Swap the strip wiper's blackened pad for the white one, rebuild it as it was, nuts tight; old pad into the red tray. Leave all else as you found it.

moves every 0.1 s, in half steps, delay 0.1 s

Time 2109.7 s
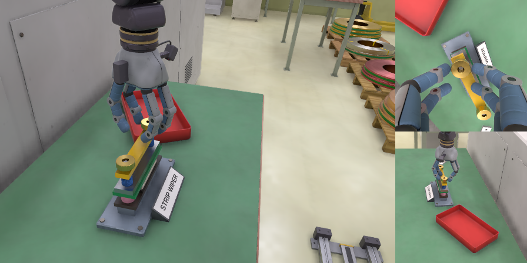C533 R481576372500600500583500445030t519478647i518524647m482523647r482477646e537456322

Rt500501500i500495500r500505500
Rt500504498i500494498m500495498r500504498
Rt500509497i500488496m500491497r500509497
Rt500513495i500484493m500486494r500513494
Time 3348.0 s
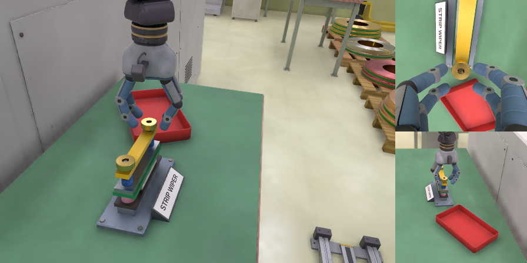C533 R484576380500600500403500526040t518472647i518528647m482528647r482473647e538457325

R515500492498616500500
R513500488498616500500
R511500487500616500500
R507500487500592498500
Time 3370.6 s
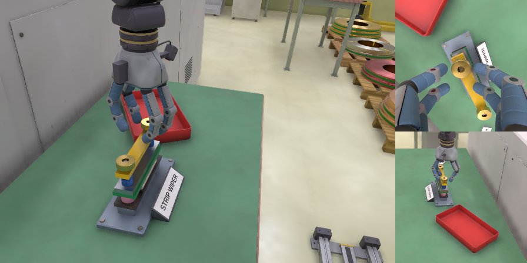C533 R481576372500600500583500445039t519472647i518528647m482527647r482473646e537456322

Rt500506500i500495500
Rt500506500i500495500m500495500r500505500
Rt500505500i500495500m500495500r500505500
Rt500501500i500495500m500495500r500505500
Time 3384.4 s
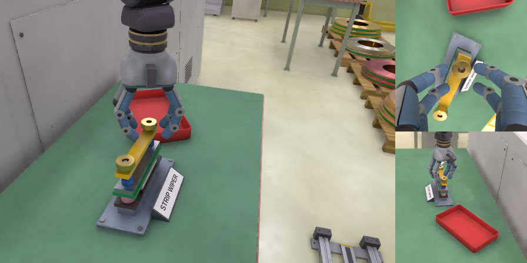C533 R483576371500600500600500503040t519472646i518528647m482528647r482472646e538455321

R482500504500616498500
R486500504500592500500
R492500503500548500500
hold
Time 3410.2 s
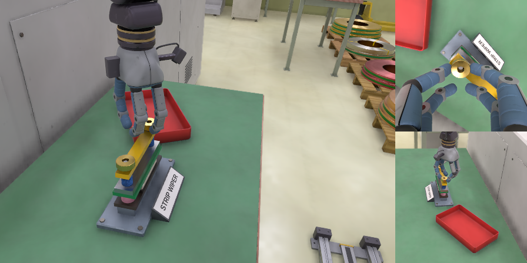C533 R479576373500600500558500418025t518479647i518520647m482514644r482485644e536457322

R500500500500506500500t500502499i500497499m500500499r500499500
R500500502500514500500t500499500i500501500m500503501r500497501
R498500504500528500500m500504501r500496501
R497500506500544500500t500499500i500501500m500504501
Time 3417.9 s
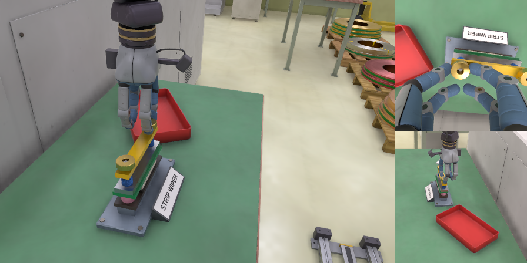C533 R479576375500600500518501402024t519479647i518520646m482511644r482489643e536457323

R505500489500428500500t499511497i502486496m500496499r500504499
R503500494500460500500t500513496i502484495m500494498r500506498
Rt500513496i502484495m500494498r500506498
Ri502484494
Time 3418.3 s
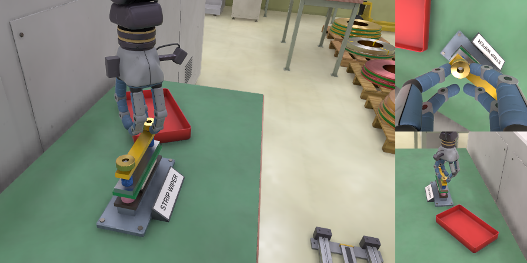C533 R480576373500600500558500418024t519479647i518519646m482508643r482492643e536457322

Rt499512496i502486495m500499500r500501500
Rt499508497i502490497m500501500r500499500
R500500500500506500500t500503499i501497499
R498500502500512500500t500499500i500501500
R496500504500526500500
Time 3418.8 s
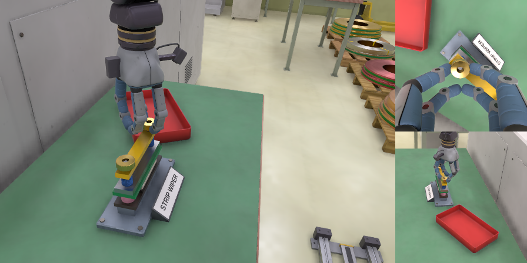C533 R480576373500600500556500417025t519479647i518519647m482508642r482492642e536457322

R497500506500544500500t500499500i500501500m500501500r500499500
R497500510498576500500m500502500r500498500
R498500514498602500500t500497500i500502500m500504501r500496501
R500500518498614500500t500494500i500506500m500511502r500489502
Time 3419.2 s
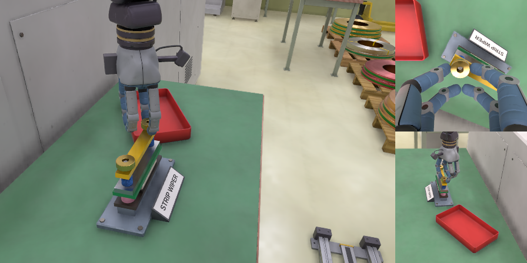C533 R479576375500600500519500402029t519477647i518521647m482509642r482491642e535458324

R502500518500616500500t500493499i500507500m500515503r500485503
R506500517500618498500t500496500i500505500m500514503r500486503
R510502515498620498500t500500499m500510503r500490503
R514500513498620500500r500494502
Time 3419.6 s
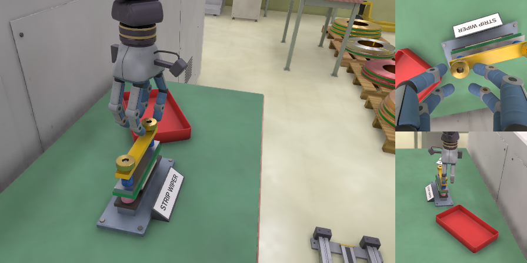C533 R480576378500600500441500419041t519470647i518528647m482523645r482477645e535458325

R515500510500618500500t500501500m500503501
R517500506500618500500m500502500r500498500
R518502502498618500500
R518500498498618500500
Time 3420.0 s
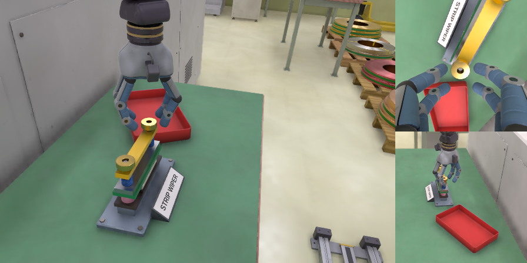C533 R483576380500600500401500489040t519472647i518528647m482527647r482473647e537458326

R516500496500618500500
R515500492500618498500
R515500490498618500500
R511500487498618500500
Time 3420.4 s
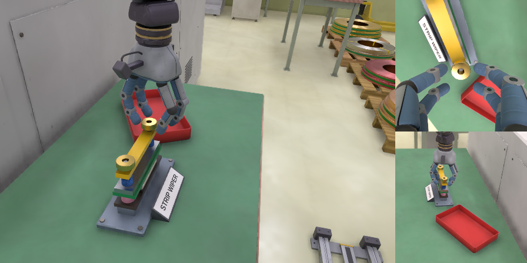C533 R486576379500600500418500558040t519472647i518528647m482528647r482472647e539457325

R508500485500610500500
R505500489500572498500
R502500496500530500500
R500500500
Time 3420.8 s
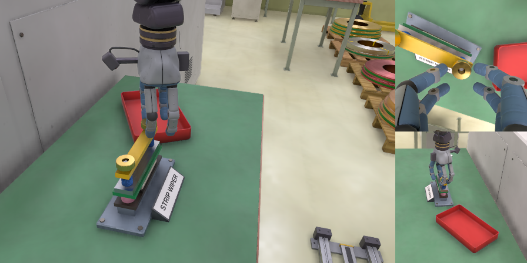C533 R488576377500600500478500598040t519472647i518528647m482528647r482472647e540455323

hold
Rt500502500i500498500m500498500r500502500
Rt500505500i500494500m500495500r500505500
Rt500505500
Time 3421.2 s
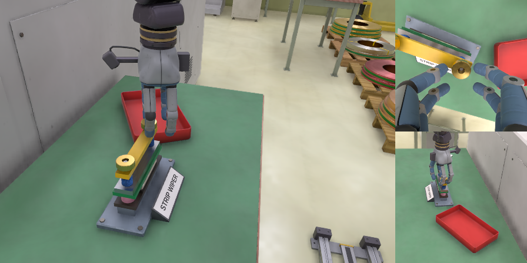C533 R488576377500600500478500598037t519473647i518526647m482526647r482474647e540455323

Rt500505500i500494500m500495500r500505500
Rt500505500i500494500m500495500r500505500
Rt500505500i500499500m500495500r500505500
Rt500502499i500496498m500497499r500503499
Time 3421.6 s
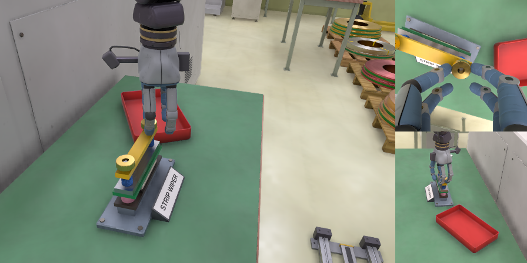C533 R488576377500600500478500598027t519479647i518522647m482521647r482480647e540455323

Rt500505498i500489496m500492497r500507497
Rt500509496i500483494m500487495r500513495
Rt500510496i500482494m500487495r500513495
R500500500500498500500t500511496i500481493m500490496r500510496
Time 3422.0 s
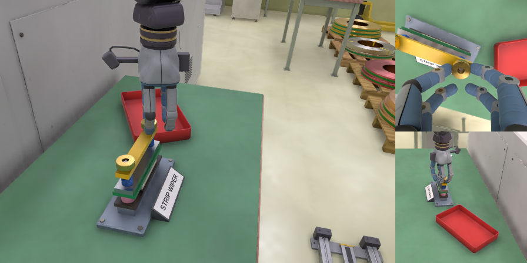C533 R488576377500600500478500598024t519480646i518521646m482509643r482491642e540455323

R500500500500490500500i500481494r500505499
R498498502500478500500m500497500
R499498506500460500500
R497500508500440500500
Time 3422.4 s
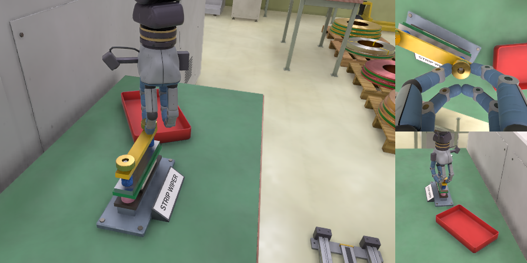C533 R487576377500600500464500593024t519480646i518520647m482507642r482493642e540456324

R493500511500418500500
R491500511500400500500i500483494m500499499r500501499
R489500509500392500500t499510497i500484494
R487500508502392500500i500485495m500500499r500500499
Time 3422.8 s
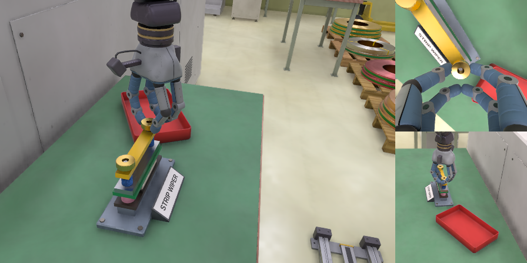C533 R485576379500600500416500554023t520481646i518520647m482507642r482493642e538457325

R487498508502392500500t499509497r500499500
R485498506502392500500m500501500
R484500500500392500500i501485495
R484500500500392502500i501486495
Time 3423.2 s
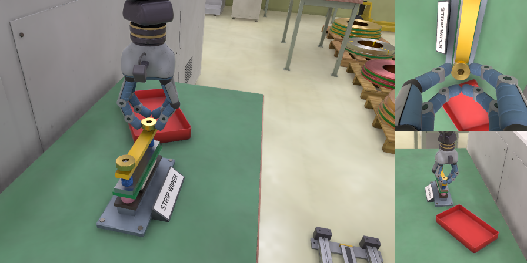C533 R483576380500600500402500482024t520480646i518520647m482508642r482492642e537458326

R483500494500392502500i501485495m500499500r500501500
R485498492502392502500t499510497i501484494m500498500r500502500
R487500491502392500500i501484494
R490500487502392500500t499509497i501487495m500501500r500499500
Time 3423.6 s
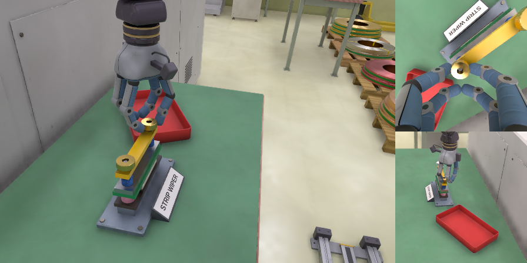C533 R480576378500600500440500420024t520480646i518519647m482507642r482493642e535458325

R492500485502392502500t499510497i501487495m500501500r500499500
R494498485500392502500i501487496
R500500484500392500500t499509497i501488496
R498500484502394500500i502488496
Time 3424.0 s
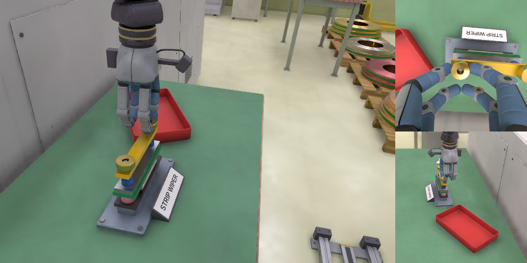C533 R479576375500600500511500401024t520480647i518520647m482508642r482492642e536458324

R502500486502410500500i502487496
R505500489500432500500i502488496
R503500494500460500500t499511496i502486495m500499500r500501500
Ri502486495
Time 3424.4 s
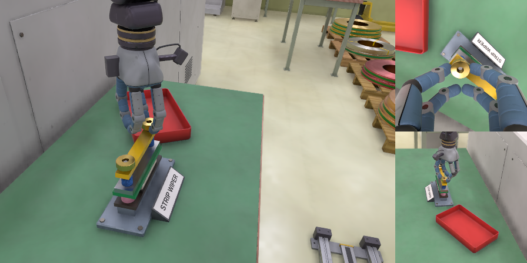C533 R480576373500600500557500418024t519479647i518519646m482508642r482492642e536457322

Rt499511496i502486495
Ri502487496
Rt499508498i502490497
R498500500500506500500t500503499i501497499
R498500502500514500500t500499500i500501500m500501500r500499500
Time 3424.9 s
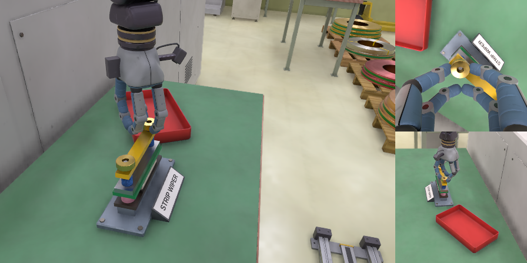C533 R480576373500600500558500418024t519479647i518519646m482507642r482492642e536457322

R498500504500528500500
R497500506498544500500t500499500m500502500r500498500
R497500510498572500500t500499500i500501500m500502500r500498500
R498500514500598500500t500497499i500503499m500504500r500496500
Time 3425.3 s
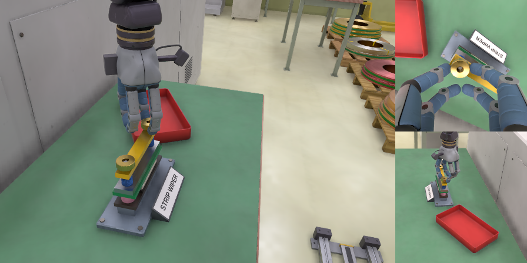C533 R479576374500600500528500404029t519477647i518521647m482509642r482491642e535457323

R500500516500612500500t500493500i500507500m500511502r500489502
R502500518498614500500m500515503r500485503
R506500517498614500500t500497500m500514503r500486503
R510500515498614498500t500501500m500510502r500490502
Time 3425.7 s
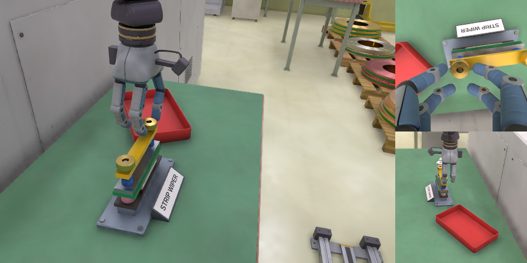C533 R479576378500600500452500412041t519471647i518527647m482522645r482478645e535458325

R512500513500614498500
R513500511500614500500m500503501r500497501
R515500506500614500500
R519500504498616500500
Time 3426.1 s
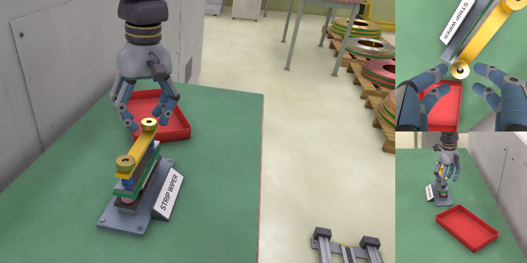C533 R482576380500600500404500473040t519472647i518528647m482527646r482472646e537458326

R518502500498614500500
R518500498500614500500
R515500494500614500500
R515500490500614500500
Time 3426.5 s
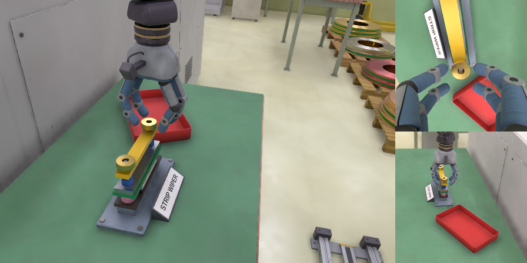C533 R485576380500600500409500542040t519472647i518528647m482528647r482472646e538457325

R511500487498614500500
R508500485498614500500
R506502483498616500500
R504500483498616498500
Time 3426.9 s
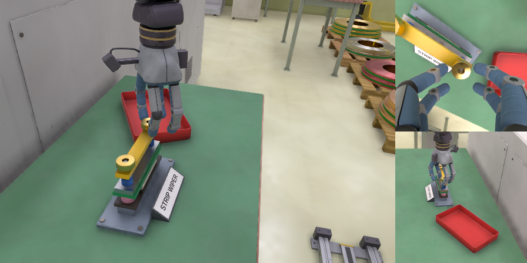C533 R488576377499600500477500597040t519472647i518528647m482528647r482472647e540455323

R500500484498614498500
R496500484500614500500
R492500483500614500500
R490500485500614500500
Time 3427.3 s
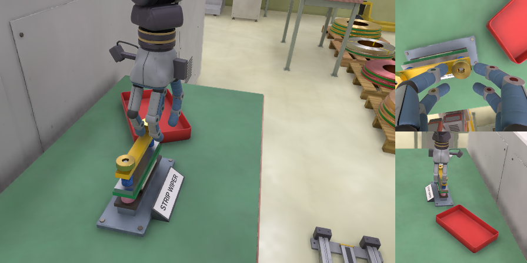C533 R487576373500600500554500584040t519472647i518528647m482528647r482472647e540455321

R486500487498614500500
R485500492498614500500
R483500496498616500500
R484500498500616500500
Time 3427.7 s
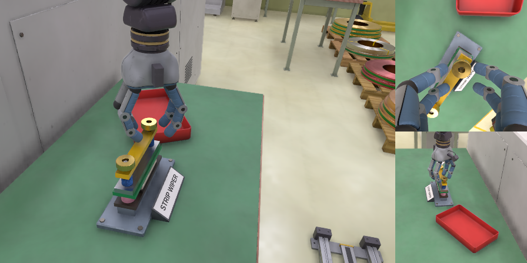C533 R484576371500600500598500520040t519472647i518528647m482528647r482472647e539455321

R482500500500614500500
R484500502498606500500
R490502503498570500500
R496500502
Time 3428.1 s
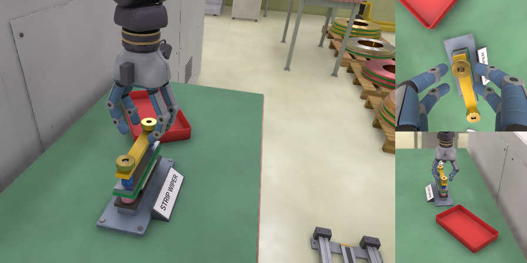C533 R481576372499600500588501453040t519472647i518528647m482528647r482472647e537456321

hold
R500500500500500500500
hold
Rt500502500i500498500m500498500r500502500
Rt500505500i500495500m500495500r500505500
hold
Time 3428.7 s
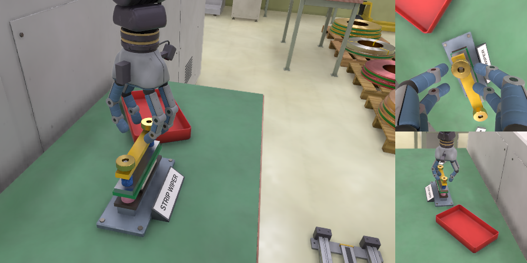C533 R481576372499600500587500451036t519474647i518526647m482526647r482474646e537456321

Rt500505500i500495500m500495500r500505500
Rt500505500i500495500m500495500r500505500
Ri500495500m500495500r500505500
Rt500502499i500497499m500497499r500503499
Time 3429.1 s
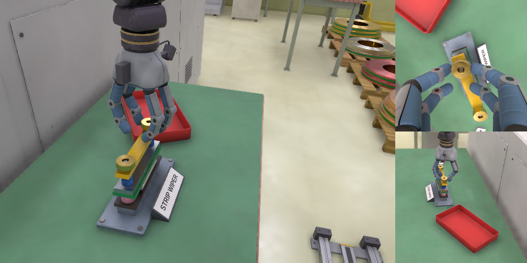C533 R481576372499600500587501451027t519479647i518522647m482520647r482480646e537456321

Rt500506497i500491496m500492497r500508497
Rt500510496i500485494m500487495r500513495
Rt500511496i500484494m500487495r500513495
Rt500512497i500483495
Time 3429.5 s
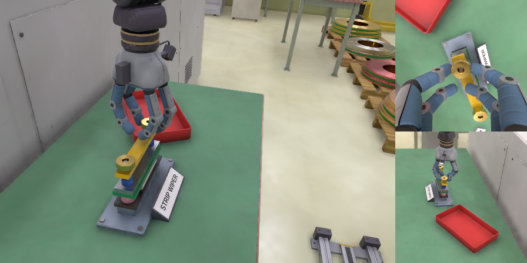C533 R481577372499600500587500451024t519480646i518520646m482511643r482489643e537456321

R502498500500490500500t500512496
R504498498500478500500
R506500497500458500500i500483494r500502500
R510500497502440500500
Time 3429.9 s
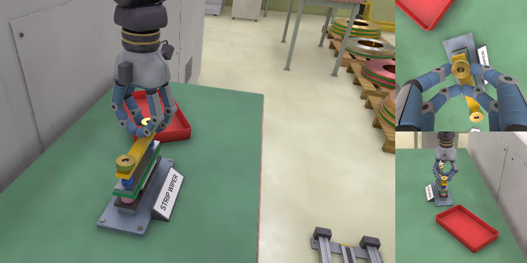C533 R481576372499600500592500460024t519480646i518520646m482507641r482493641e537456321

R514500498502414500500t499511496i500485494m500499500r500501500
R516498500502396500500i500485495
R516500502500386500500t498510497i500485495m500500501r500500501
R517498506500382500500i500486495
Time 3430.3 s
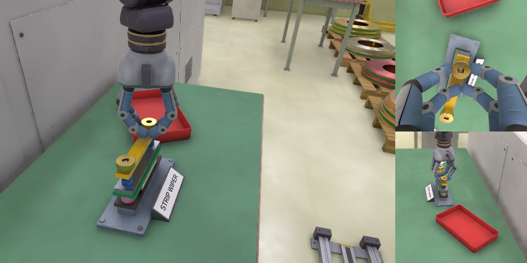C533 R485576371500600500595500530024t519480646i518520646m482507642r482493642e539455321

R513500511502382500500
R512500515502382502500t500509497i500487496m500501500r500499500
R510500515500382500500t500507498i500489497m500502501r500497501
R508500515500382500500t500506498i500490497m500504501r500496501
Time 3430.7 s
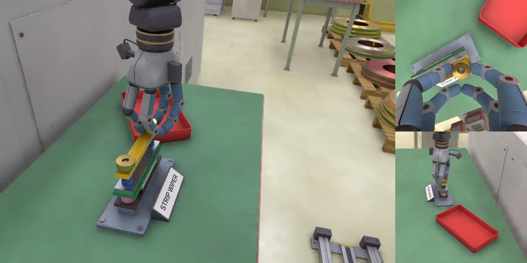C533 R487576374500600500543500590024t519480647i518521646m482508643r482492643e540455322

R502500518502382500500i500491497m500504501r500496501
R500500518502382500500t499505498r500497501
R498500516502382500500t499506498r500499500
R494498515500384500500t499507498i500489497m500499500r500501500
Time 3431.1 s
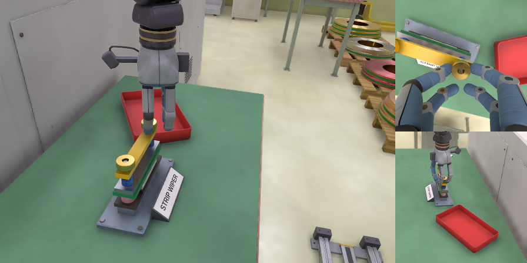C533 R487576377500600500463500593025t519480647i518521646m482512644r482488644e540456324

R489500513500384500500t499510496i500486495m500495498r500504498
R487500512500382500500t500509497i500487496m500496499
R485500508502382500500i500486496
R483498508502382502500t499509497i500485495m500498499r500502499
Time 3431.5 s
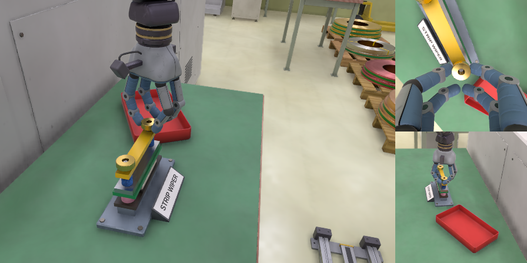C533 R485576380500600500407500537024t519480646i518521646m482508643r482491642e538457325

R482500504500384502500t499510496m500498499r500502499
R482500500500384500500t499510497i500486496m500499500r500501500
R482500498502382500500t499509497i500488496m500501500r500499500
R483500494502382500500i500489496r500499501
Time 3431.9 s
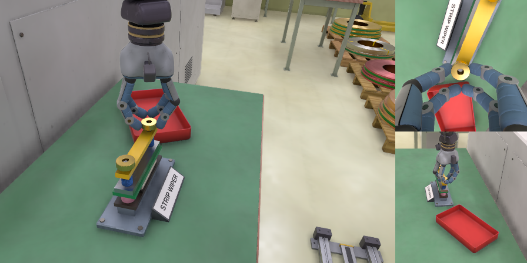C533 R482576379500600500409500458023t519480647i518519646m482508642r482492642e536458326

R485498492502382502500t499509497m500501501
R486500487502382502500t499509497i501490497m500501501r500499501
R492498483500382502500i501489497m500502501r500498501
R492500483500384500500i501489497m500501500r500499500
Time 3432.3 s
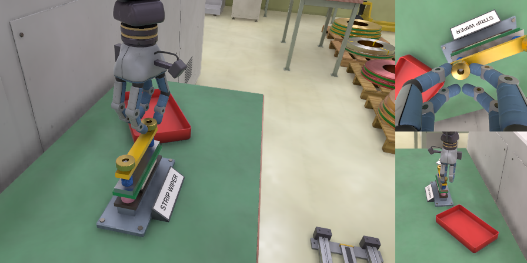C533 R479576378500600500459500409024t519480647i518520646m482509643r482491643e535458325

R498500482502384500500i501489497
R498500482502386502500i501490497
R502500484500404500500i501489496
R505500489500428500500
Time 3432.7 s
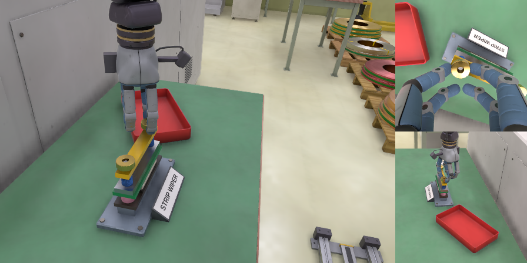C533 R479576374500600500543500410025t519479647i518520647m482510643r482490643e536457323

R503500494500460500500t499511496i501487495m500498499r500502499
Ri501487495m500497499
Ri501487496r500503499
Rt499512496i501486495
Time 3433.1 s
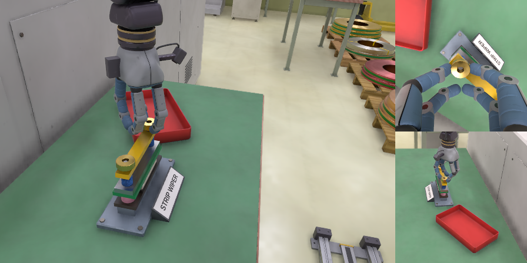C533 R480576373500600500558500418024t519480647i518520646m482507642r482492642e536457322

Rt500509498i501490497
R500500500500506500500t500503499i500496499m500500499r500499500
R498500502500512500500t500499500i500501500m500501500
R498500504500528500500r500498500
R497500506500544500500t500499500i500501500m500502501
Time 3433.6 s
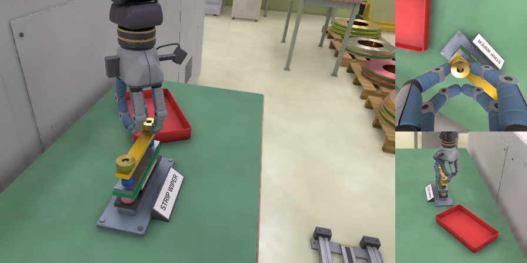C533 R479576373500600500553500415027t519478647i518521647m482508642r482492642e536457322

R497500510500572500500m500502501r500498501
R498500514498596500500t500497500i500503500m500504501r500496501
R500500516498610500500t500493499i500507500m500511502r500488502
R502500516498612500500m500515503r500485503
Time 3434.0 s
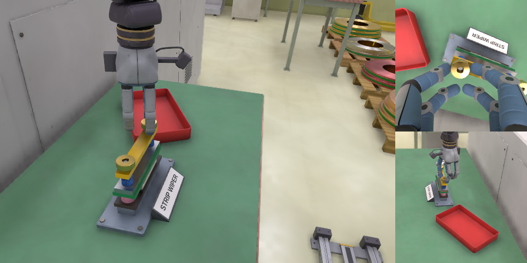C533 R479576376500600500501500400031t519476647i518523647m482510643r482489643e535458324

R506500515500612498500t500497500i500504500m500514503r500487503
R510500515500612498500m500510502r500491502
R512502513500614500500m500506501r500495501
R513500511498614500500
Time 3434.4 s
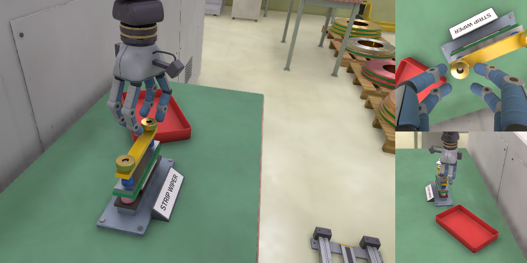C533 R480576379500600500430500429040t519471647i518528647m482525646r482475646e536458325

R515500506498612500500
R517500504500612500500
R516500502500612500500r500499500
R516500498498612500500
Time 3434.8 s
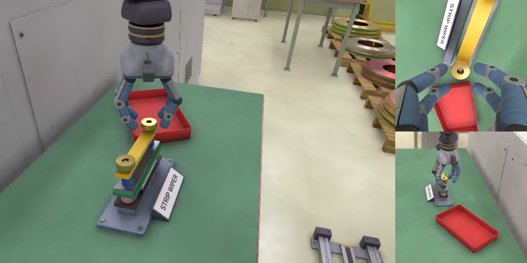C533 R483576380500600500400500500040t519472647i518528647m482527646r482473646e537458325

R515500494498614500500
R515500490500614500500
R513500488500612498500
R511500489498604500500
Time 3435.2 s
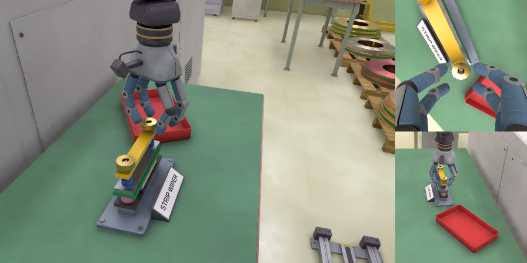C533 R486576379500600500423500564040t519472647i518528647m482527646r482472646e539456325

R505502491498568500500
R502500496500530500500
hold
hold
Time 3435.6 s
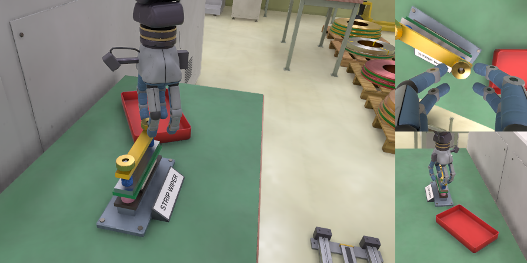C533 R487576377500600500464500593040t519472647i518528647m482527646r482472646e540456324

Rt500502500i500498500m500499500r500501500
Rt500506500i500495500m500495500r500505500
Rr500508500
Rt500506500i500495500r500504500
Rt500506500i500495500m500495500r500504500
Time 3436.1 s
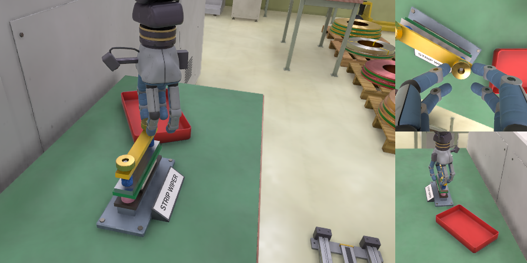C533 R487576377500600500464500593030t519478647i518523647m482523646r482478646e540456324

Ri500495500r500504500
Rt500502499i500498499m500499500r500501500
Rt500505498i500492497m500494498r500506498
Rt499510496i500486495m500489496r500511496
